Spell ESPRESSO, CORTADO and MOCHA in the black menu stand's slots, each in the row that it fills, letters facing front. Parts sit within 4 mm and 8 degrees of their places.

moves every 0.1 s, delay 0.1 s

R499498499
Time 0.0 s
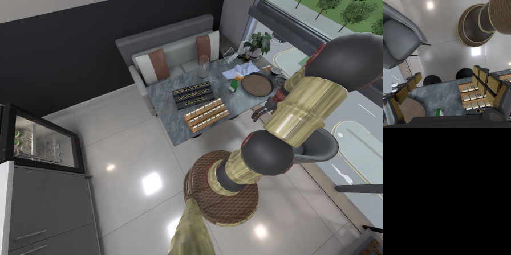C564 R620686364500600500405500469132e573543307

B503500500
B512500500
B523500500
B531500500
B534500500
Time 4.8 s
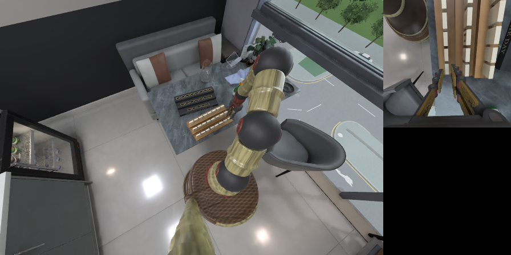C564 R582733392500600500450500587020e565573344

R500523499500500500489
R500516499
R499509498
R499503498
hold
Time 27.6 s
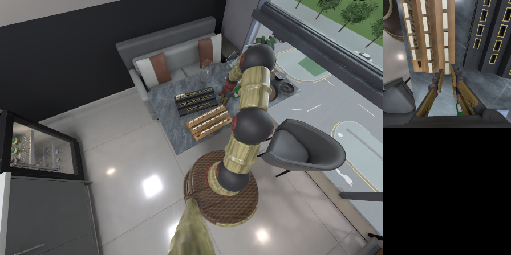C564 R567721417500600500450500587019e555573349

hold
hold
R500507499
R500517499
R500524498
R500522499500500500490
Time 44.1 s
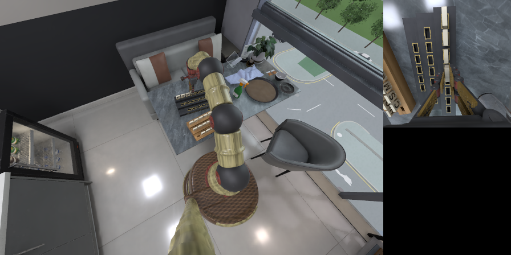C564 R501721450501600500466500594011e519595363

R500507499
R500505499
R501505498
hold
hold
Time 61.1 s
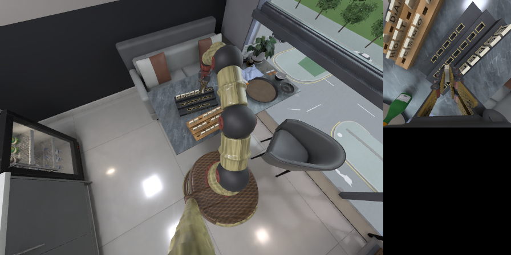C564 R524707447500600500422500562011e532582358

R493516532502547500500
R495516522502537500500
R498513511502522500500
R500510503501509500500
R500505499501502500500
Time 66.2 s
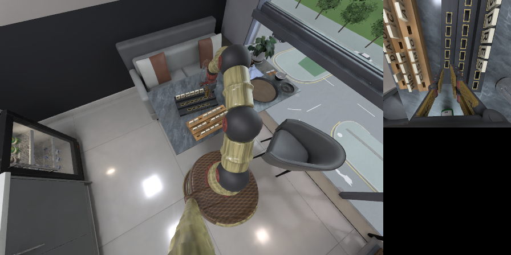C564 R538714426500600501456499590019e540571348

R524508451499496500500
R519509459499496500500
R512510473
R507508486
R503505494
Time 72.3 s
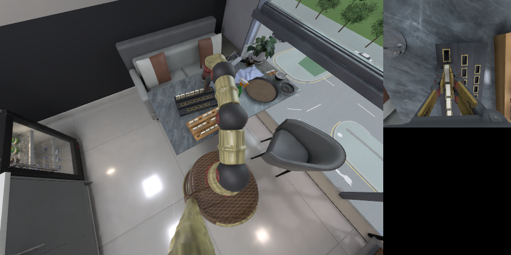C564 R532725462501600501533500406011e536604369

hold
R500499498500500500508
hold
hold
hold
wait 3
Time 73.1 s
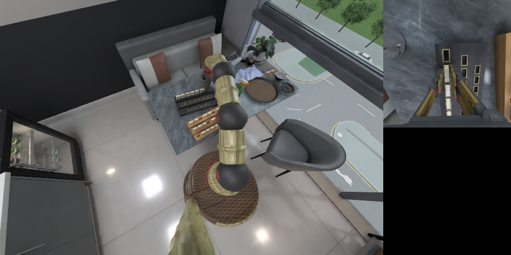C564 R532725461501600501533500406019e536604369

hold
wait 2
R500495499
R500492499
R500485499
R500480498
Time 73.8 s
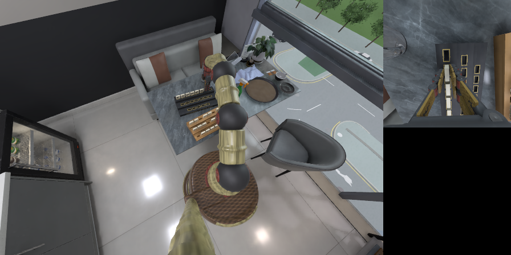C564 R532723461501600501533500406019e536602368

R501477496
R503479490500499500500
R510486478500498500500
R517491466500497500500
R523496454500496500500
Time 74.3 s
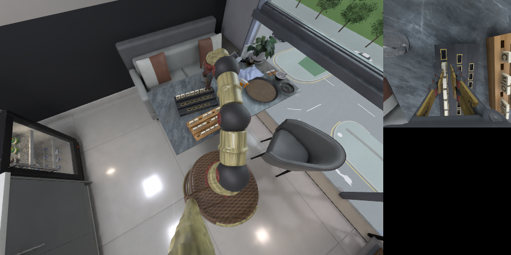C564 R536715456501600501535501406019e538590363

R525497448499496500500
R527498446499496500500
R527499447499496500500
R527501446499496500500
R526503446499496500500
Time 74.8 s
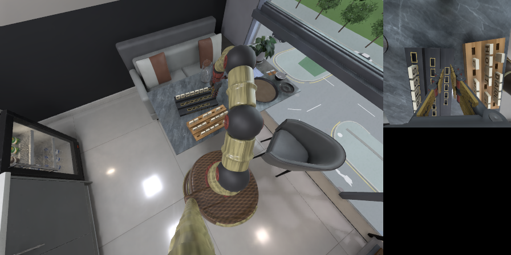C564 R549715430500600501542501409019e545573351

R526507446499496500500
R526511447499496500500
R524515452499496500500
R520515459499497500500
R513513472499498500500
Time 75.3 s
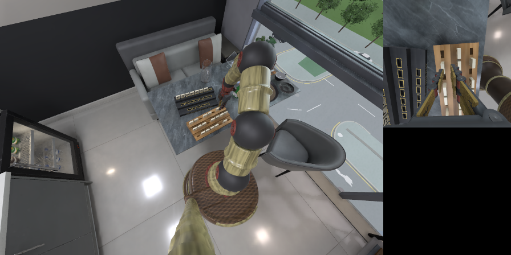C564 R562721405500600501548501412019e553568343

R506509485
R502505494
R500502497
Re499502508
hold
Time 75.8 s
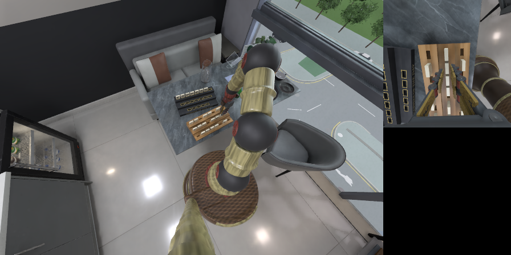C564 R565725399500600500549500413019e555568343

hold
hold
R499508499
R500517500
R500524499
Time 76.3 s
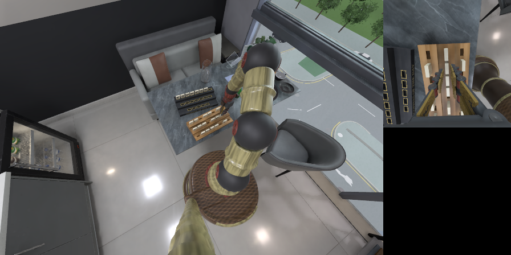C564 R565728399500600500549500413019e555571345

R500521500500500499490
R499516498
R499508500501500500500
R499503499
hold
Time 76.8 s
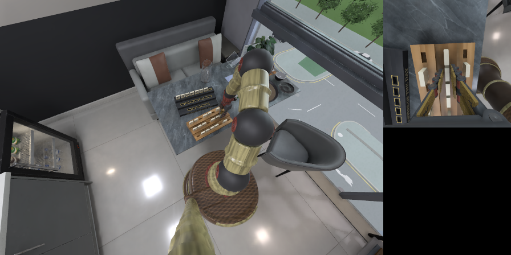C564 R565737399500600500549500413019e555577348

hold
hold
R500498499
R500498499500500500497
hold
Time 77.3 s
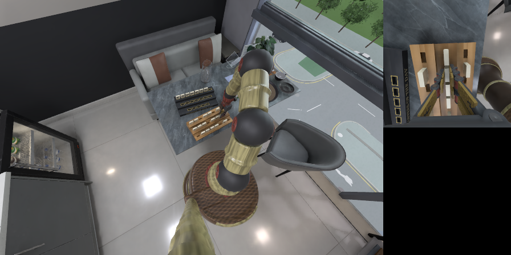C564 R565737399500600500549500413011e555577348

hold
R499495499
R499491499
R499482499
R499474500500503500500
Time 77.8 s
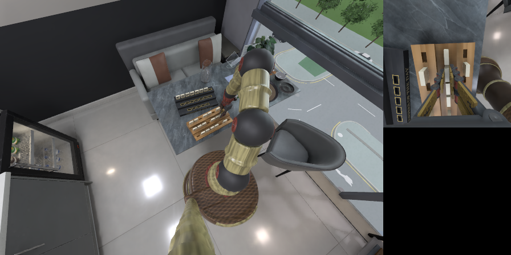C564 R565734399500600500549500413011e555575347

R498465507500514500500
R495460514500528500500
R491458526500541500500
R488460534500550500500
R486465539500555500500
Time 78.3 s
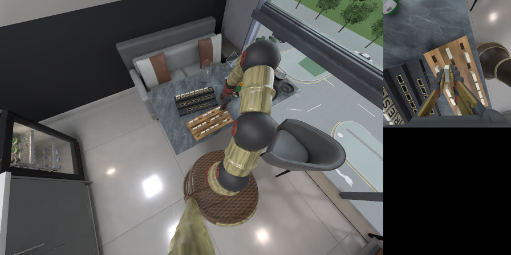C564 R562715409500600501497501400011e552565343

R486472540500557500500
R486483541500557500500
R485491541500556500500
R485497540501556500500
R486498540501556500500
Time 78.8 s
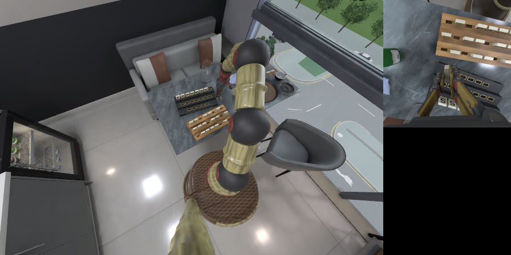C564 R554707430500600500414500449011e547571350

R486498540501557500500
R486498540501557500500
R485500540502556500500
R486503540501556500500
R487506539501556500500
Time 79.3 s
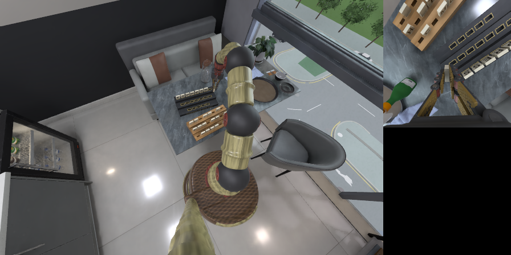C564 R547708452501600500411501545011e544585361

R487509536501555500500
R489512528502547500500
R492513519502537500500
R496511509501522500500
R499508502501509500500
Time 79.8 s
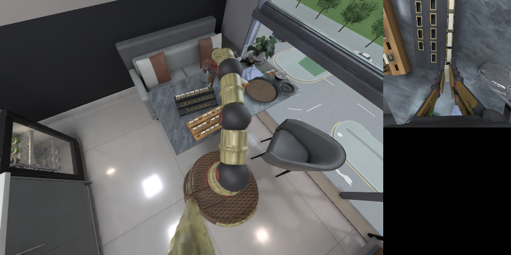C564 R543715465501600500464500593011e541601368

R500504499501502500500
R500501498
hold
hold
hold
R500504499
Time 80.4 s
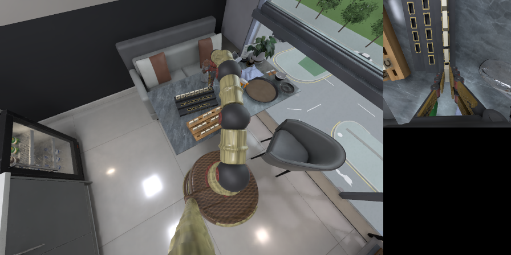C564 R543716465501600500466500594011e541603369

R500510499
R500513498
R499511499
R499509499
R499507498
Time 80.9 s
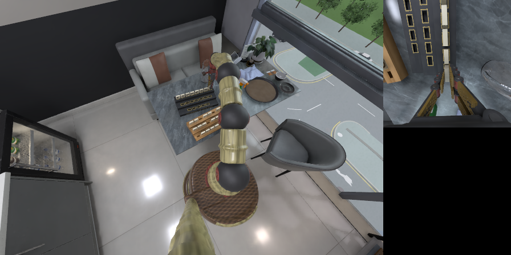C564 R543723465501600500466500594011e541607370

R500505498
R500504499
hold
R499499498
hold
hold
